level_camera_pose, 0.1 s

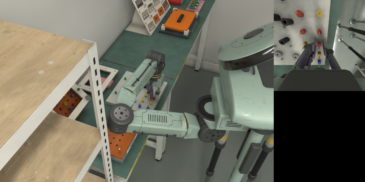R 83 1071 1039, 0 100 0, 92 0 -40, 21. Base. Camera 1094, 0 71 71, 100 0 0
R521768510500600500592500460021 B500500500

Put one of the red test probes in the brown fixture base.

R521768510500600500591500460021
